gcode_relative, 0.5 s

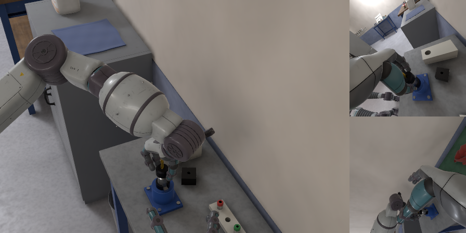R 691 -182 361, 23 96 17, 92 -16 -36, 119, tips 21 -14 152, 30 130 154, 6 130 155. L 747 148 144, 0 0 -100, 41 -91 0, 44, tips 22 -26 153, 34 -90 155, 9 -90 154. Base. Camera 491 -685 1123, 25 71 -66, 94 -34 0

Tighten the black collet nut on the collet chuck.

T2 G91 G1 X0.0 Y0.0 Z0.0 A0.0 B0.0 C0.0 S33.0
T2 M100 (thumb) 0.2 -2.1 0.1
T2 M100 (index) 0.1 7.2 0.1
T2 M100 (middle) 0.0 9.8 0.0
